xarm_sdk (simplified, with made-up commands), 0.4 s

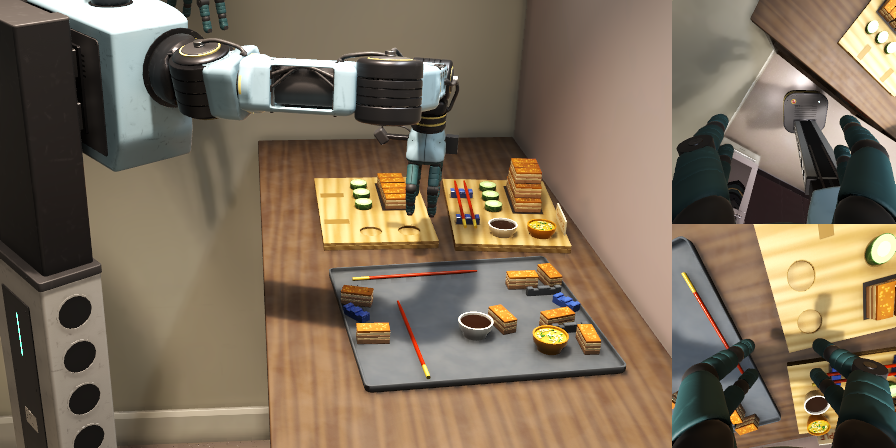R 467 -307 99, 1 1 -100, 77 64 1, 59, tips 19 -38 131, 19 38 131, -19 38 131, -19 -38 131. L 349 218 336, 0 0 -100, 0 -100 0, 112, tips 19 66 131, 19 -66 131, -19 -66 131, -19 66 131. Base. Camera -676 -1403 789, 59 69 -43, 76 -65 2
right.set_servo_cartesian([466.7, -306.9, 99.2, 179.2, -0.4, 130.0])
right.set_gripper_position(451)
right.move_thumb(18.6, -37.9, 131.1)
right.move_index(18.6, 37.6, 131.0)
right.move_middle(-18.6, 37.6, 130.8)
right.move_ring(-18.6, -37.5, 130.9)
left.set_servo_cartesian([348.5, 218.3, 335.6, 179.9, 0.1, 0.1])
left.set_gripper_position(850)
left.move_thumb(18.6, 66.1, 131.0)
left.move_index(18.6, -66.1, 131.0)
left.move_middle(-18.6, -66.1, 131.0)
left.move_ring(-18.6, 66.1, 131.0)
base.move(0.0, 0.0, 0.0)

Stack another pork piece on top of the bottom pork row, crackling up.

right.set_servo_cartesian([430.0, -440.1, 97.0, 179.8, 2.4, 144.8])
right.set_gripper_position(454)
right.move_thumb(18.6, -38.1, 131.1)
right.move_index(18.6, 37.9, 131.0)
right.move_middle(-18.6, 37.9, 130.8)
right.move_ring(-18.6, -37.9, 130.9)
left.set_servo_cartesian([348.5, 218.0, 335.6, 180.0, 0.0, 0.1])
base.move(-0.1, 0.0, 0.0)
